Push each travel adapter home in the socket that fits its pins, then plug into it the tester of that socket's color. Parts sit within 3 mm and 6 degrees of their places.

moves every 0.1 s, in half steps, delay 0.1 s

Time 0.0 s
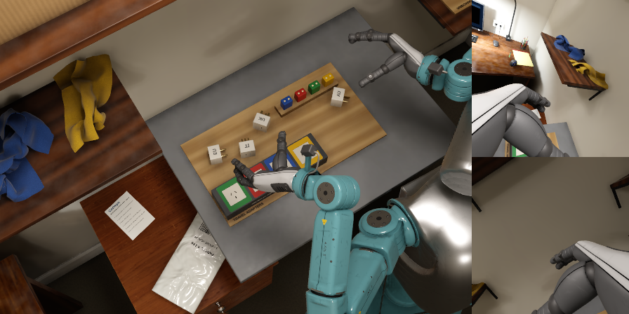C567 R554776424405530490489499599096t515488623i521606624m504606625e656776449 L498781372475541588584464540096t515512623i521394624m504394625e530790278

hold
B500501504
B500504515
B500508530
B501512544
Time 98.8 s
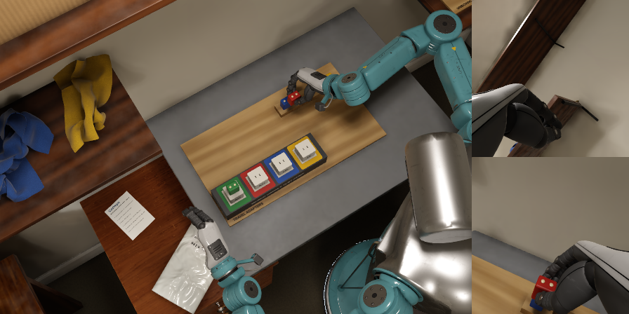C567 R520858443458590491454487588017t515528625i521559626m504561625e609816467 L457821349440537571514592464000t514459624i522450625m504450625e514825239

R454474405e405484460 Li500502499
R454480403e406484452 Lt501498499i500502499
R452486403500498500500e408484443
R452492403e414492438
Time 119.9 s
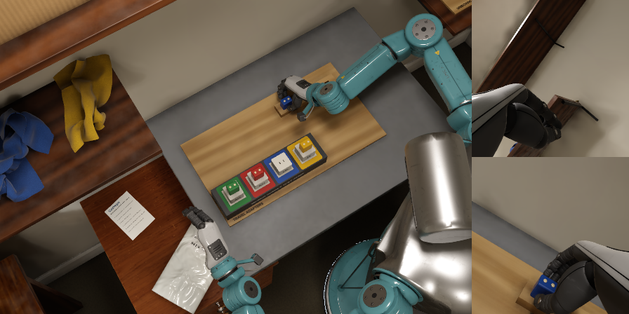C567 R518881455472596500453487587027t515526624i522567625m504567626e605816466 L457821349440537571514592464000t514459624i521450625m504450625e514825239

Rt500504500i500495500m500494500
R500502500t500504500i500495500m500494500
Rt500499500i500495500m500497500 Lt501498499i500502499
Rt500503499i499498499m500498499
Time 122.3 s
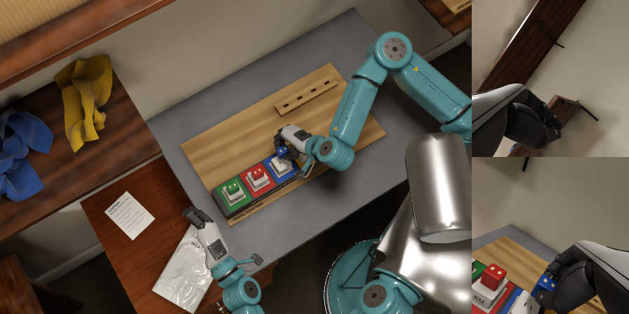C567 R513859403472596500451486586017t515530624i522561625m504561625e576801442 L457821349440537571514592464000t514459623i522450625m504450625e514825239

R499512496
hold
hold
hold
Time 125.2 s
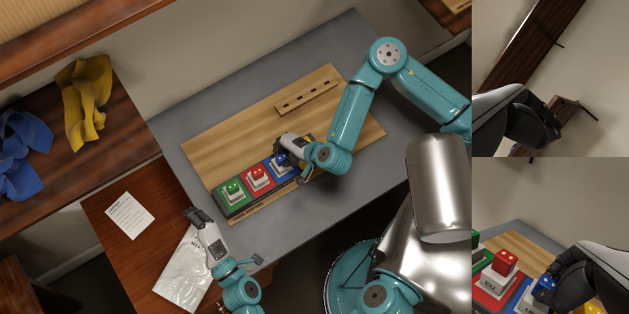C567 R513866402473596496449489585015t516531624i521561625m504561625e575805443 L457821349440537571514592464000t514459623i522450625m504450625e514825239

R500502502t503526490i499483493m500491496
R500498502t500501500i500499500m500499500
Rt500499500i500501500m500501500
R500498500t500499500i500502500m500502500
Rt500499500i500502500m500502500
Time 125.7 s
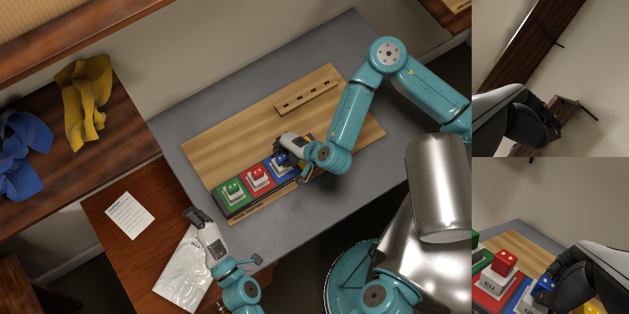C567 R513866402473596496449489585020t516528624i521563625m504562626e575805443 L457821349440537571514592464000t514459623i522450625m504450625e514825239

Rt500499500i500502500m500503500
Rt500493500i500508500m500508500
Rt499492500i500508500m500508500
Rt499495500
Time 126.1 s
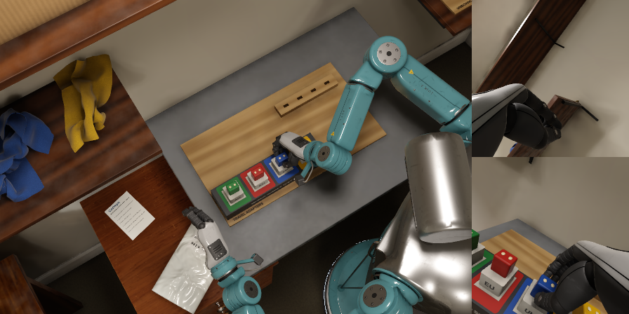C567 R513866402473596496449489585029t516524624i521568625m504568625e575805443 L457821349440537571514592464000t514459623i522450625m504450625e514825239

hold
hold
R500476500t500496500i500505500m500505500
R503450504t500490500i500510500m500511500
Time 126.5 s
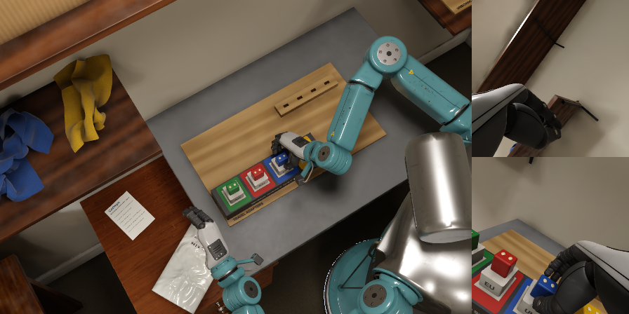C567 R513865402473596496449489585037t515521624i521572625m504572626e576804443 L457821349440537571514592464000t514459623i522450625m504450625e514825239

R513428514502494500500t500489500i500511500m500512500
R525420526502488500500e550456532
R543424545500484500500e576456549
R559436558500484500500
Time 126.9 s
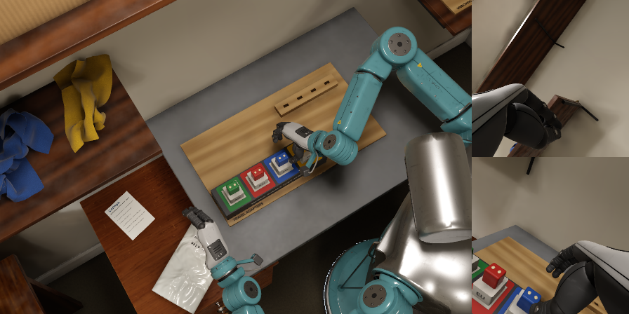C567 R516850406473596496444488582059t515510624i521583625m504584626e586796449 L457821349440537571514592464000t514459623i522450625m504450625e514825239

R569448567500484498500
R570454571500484498500
R572458572500486500500
R572462572500486500500
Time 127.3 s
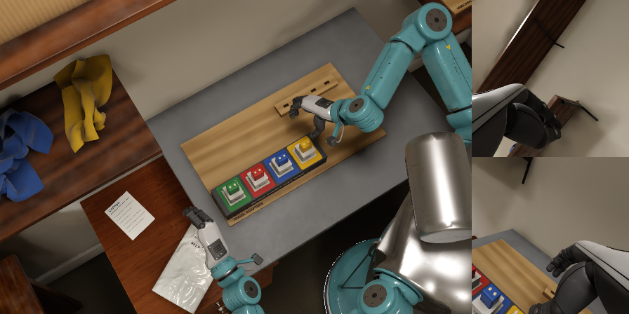C567 R530839420474596492435488575060t515509624i521584625m504585626e610795463 L457821349440537571514592464000t514459623i522450625m504450625e514825239

R570468571500486498500e628520534
R563470566500484498500e620524521
R553476555500484500500e602530512
R543482545500484500500e582530505
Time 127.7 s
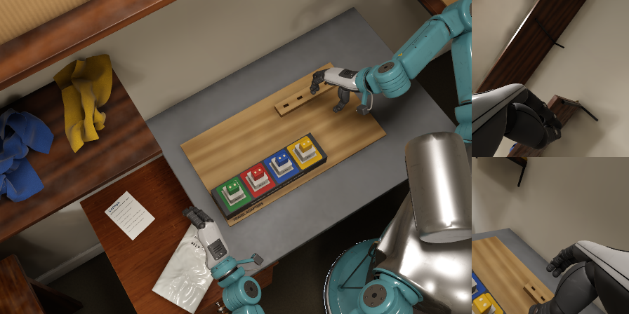C567 R544833434475596490427488568060t515509624i521584625m504585626e634801468 L457821349440537571514592464000t514459623i522450625m504450625e514825239

R525490526500488500500
hold
hold
hold
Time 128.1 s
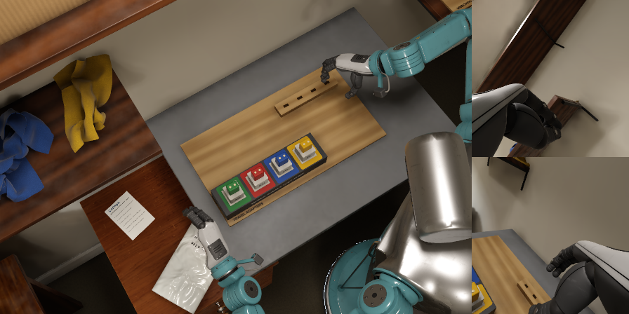C567 R549831438475596488423488562060t515509624i521584625m504585626e641803468 L457821349440537571514592464000t514459623i522450625m504450625e514825239

hold
Lt501500500i500499500m500498500
Lt501511501i501488502m500487501
R500500500 Lt500523501i501478501m500474502
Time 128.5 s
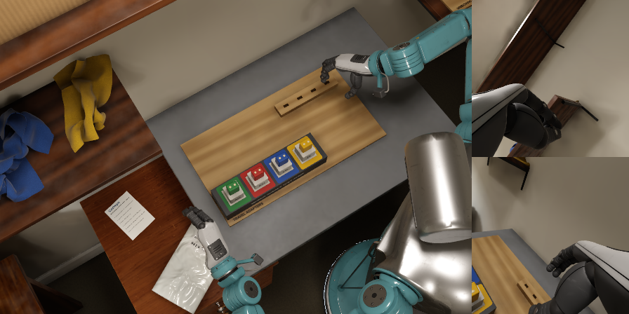C567 R549831438475596488423488563060t515509624i521584625m504585626e640803468 L457821349440537571514592464000t514461624i522447626m504447625e514825239

Lt500525501i500475500m500474500
Lt500518500i499481499
hold
hold
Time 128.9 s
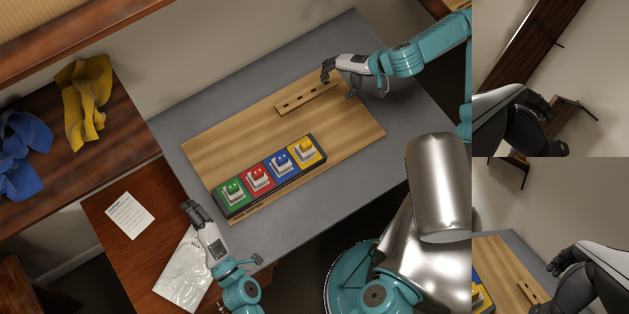C567 R549831438476596488423488563060t515509624i521584625m504585626e640803468 L457821349440537571514592464048t515485625i522422626m504421626e514825239

hold
hold
hold
hold
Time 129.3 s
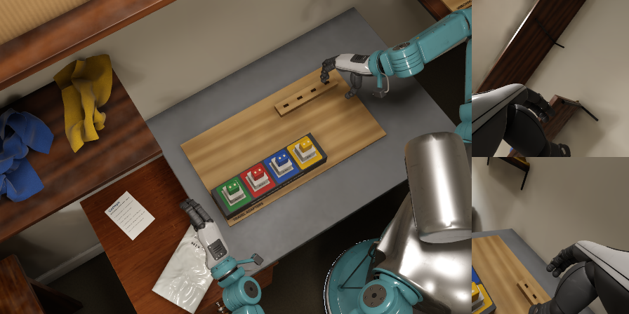C567 R549831438475596488423488563060t515509624i521584625m504585626e640803468 L457821349440537571514592464051t515486624i521420626m504421625e514825239

hold
hold
hold
hold
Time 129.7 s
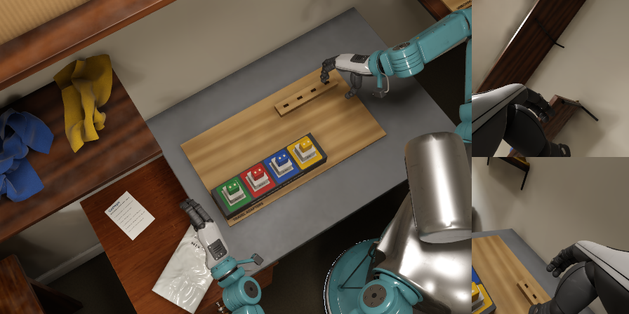C567 R549831438475596488423488563060t515509624i521584625m504585626e640803468 L457821349440537571514592464051t515486624i521420626m504421625e514825239

done
